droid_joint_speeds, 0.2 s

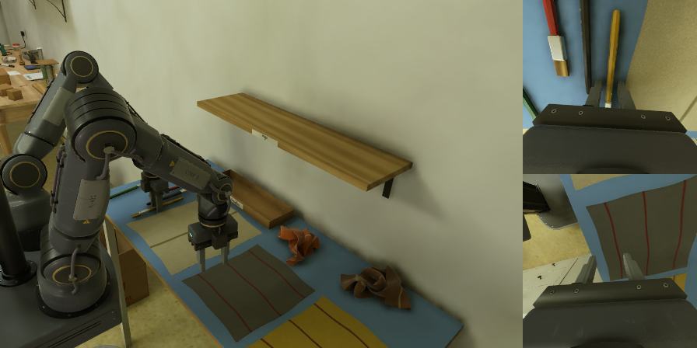R joints 18 10 7 121 -28 49 -73, 349 -299 122, 0 1 -100, 99 -17 0, 50. L joints 1 41 8 111 -43 38 42, 430 162 12, 0 0 -100, 1 -100 0, 28. Torso joints 523. Base. Camera -74 -911 784, 60 64 -48, 75 -66 6

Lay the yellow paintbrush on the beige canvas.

[0.00, 0.00, 0.00, 0.00, 0.00, 0.00, 0.00, 0.55, -0.01, 0.00, -0.01, 0.00, 0.01, 0.01, 0.03, 1.00, 0.000, 0.000, 0.000, 0.00]
